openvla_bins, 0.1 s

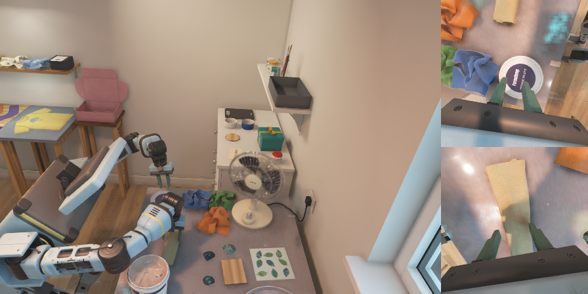R -222 406 1419, -12 85 52, 99 12 4, 60. L -283 196 1601, 10 91 39, -99 8 9, 32. Base. Camera 1129, 6 -85 -52

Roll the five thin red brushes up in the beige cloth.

127 131 130 128 128 128 138 128 128 128 128 128 128 74 128 128 128
